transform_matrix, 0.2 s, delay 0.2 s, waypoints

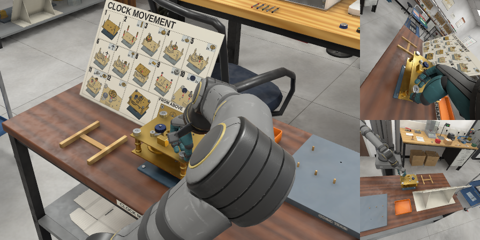R 413 153 122, 0 -1 -100, 44 90 0, 22, tips 12 22 105, 20 57 106, 6 57 106. Base. Camera -143 -296 702, 63 52 -57, 63 -78 -1
matrix: -0.897 0.442 0.003 0.413 0.442 0.897 -0.006 0.153 -0.005 -0.005 -1.000 0.122; gripper: 0.022; thumb: 0.012 0.022 0.105; index: 0.020 0.057 0.106; middle: 0.006 0.057 0.106
base: 0.000 0.000 0.000

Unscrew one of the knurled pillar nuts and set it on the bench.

matrix: -0.279 0.960 -0.004 0.411 0.960 0.279 -0.005 0.152 -0.004 -0.005 -1.000 0.120
